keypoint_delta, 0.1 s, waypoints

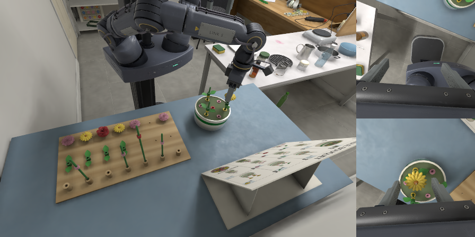R 240 456 527, 0 100 0, -48 0 -88, 65. L 193 281 840, 0 100 0, -81 0 -59, 110. Camera 632, 4 76 64, 100 -6 0

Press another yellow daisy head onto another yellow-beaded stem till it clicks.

R488449498501499500501500500 L500500500500500500500500500
